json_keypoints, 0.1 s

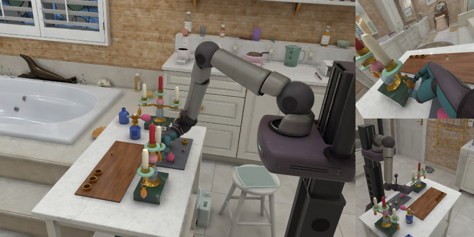R 523 -76 899, -8 85 -53, 99 11 3, 8, tips 15 29 124, 16 60 125, 6 44 64, -10 42 58, -21 41 52. Base. Camera 311 981 1602, 12 -89 -44, -99 -15 4
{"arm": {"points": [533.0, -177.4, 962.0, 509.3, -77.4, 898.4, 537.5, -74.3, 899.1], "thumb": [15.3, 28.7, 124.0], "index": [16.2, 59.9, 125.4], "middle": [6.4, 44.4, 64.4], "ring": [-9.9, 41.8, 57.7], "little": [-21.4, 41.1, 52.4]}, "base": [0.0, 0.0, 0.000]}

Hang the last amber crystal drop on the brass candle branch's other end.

{"arm": {"points": [532.9, -177.2, 961.9, 513.3, -76.8, 898.4, 533.2, -74.6, 898.9], "thumb": [16.0, 35.6, 122.5], "index": [16.8, 53.6, 123.4], "middle": [6.3, 44.3, 64.3], "ring": [-10.0, 41.9, 57.4], "little": [-20.8, 40.7, 52.7]}}
